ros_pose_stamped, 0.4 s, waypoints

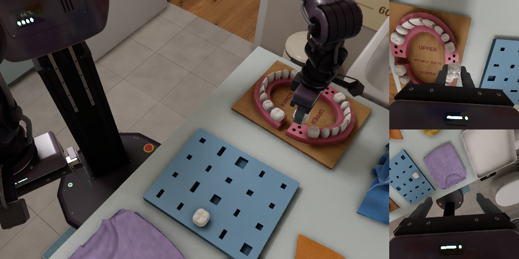R 488 -133 332, 1 1 -100, 1 -100 -1, 110. L 436 454 106, 0 0 -100, 44 -90 0, 32. Base. Camera 788 -42 831, -50 27 -82, 49 87 -1
right_pose: {position: {x: 0.4875, y: -0.1333, z: 0.3320}, orientation: {x: -1.000, y: -0.003, z: -0.004, w: 0.003}}
right_gripper: {position: 0.1100}
left_pose: {position: {x: 0.4362, y: 0.4536, z: 0.1063}, orientation: {x: -0.975, y: -0.223, z: -0.001, w: 0.000}}
left_gripper: {position: 0.0318}
base: {forward: 0.0000, left: 0.0000, turn_left: 0.000}

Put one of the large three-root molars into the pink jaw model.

right_pose: {position: {x: 0.4882, y: -0.1332, z: 0.3316}, orientation: {x: -1.000, y: -0.003, z: -0.003, w: 0.003}}
left_pose: {position: {x: 0.4370, y: 0.4627, z: 0.1058}, orientation: {x: -0.965, y: -0.260, z: 0.001, w: 0.000}}
left_gripper: {position: 0.0004}
